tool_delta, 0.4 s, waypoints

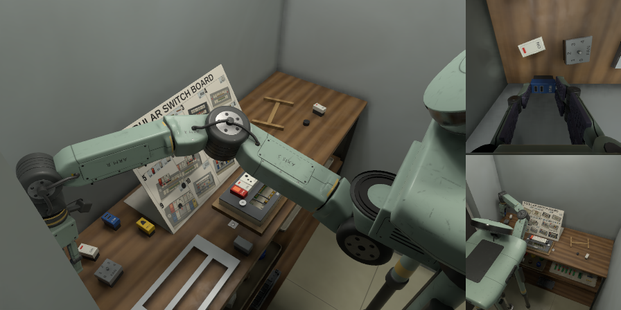R -362 686 371, -10 98 -14, 82 0 -57, 44. Base. Camera 1566, 1 69 73, 100 -1 0

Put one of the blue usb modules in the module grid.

R548535443500500500489
